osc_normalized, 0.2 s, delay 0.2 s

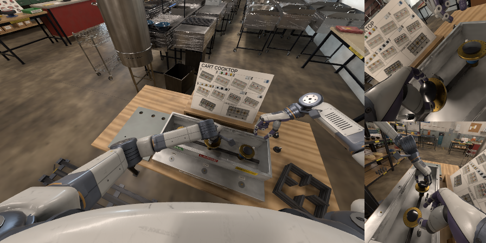R 442 -389 1012, -44 23 -87, 46 89 0, 17, tips 15 24 124, 15 70 125, 6 43 74, -10 40 66, -21 39 59. L 473 -175 930, 0 -2 -100, -82 58 -1, 52, tips 15 -12 124, 24 -79 125, 7 -79 125, -10 -43 56, -22 -42 51. Base. Head 0 52. Camera 125 0 1524, 62 0 -79, 0 -100 0

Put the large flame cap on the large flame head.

[0.000, 0.000, 0.000, 0.000, 0.000, 0.000, 0.64, 0.000, 0.000, 0.000, 0.000, 0.000, 0.000, 0.000, 0.000, 0.000, 0.000, 0.000, 0.000, 0.000, 0.000, 0.000, 0.012, -0.002, -0.006, 0.014, 0.000, 0.000, 0.23, 0.000, 0.000, 0.000, 0.000, 0.000, 0.000, 0.000, 0.000, 0.000, 0.000, 0.000, 0.000, 0.000, 0.000, 0.000, 0.000, 0.000, 0.000, 0.000, 0.000]
